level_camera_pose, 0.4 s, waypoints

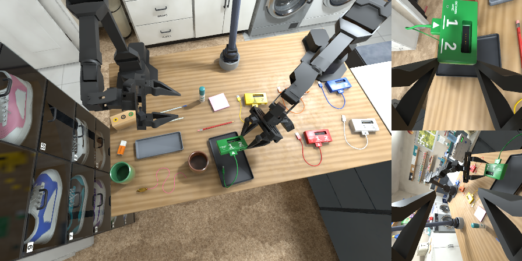R -68 434 246, 96 25 9, -17 84 -51, 66. L 167 620 202, -52 73 -45, -23 39 89, 54. Camera 748, -2 93 37, 100 3 0
R483608312596525509483584449066 L542655301448573455477539589054

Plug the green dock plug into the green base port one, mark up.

L540668307444579475476514596050
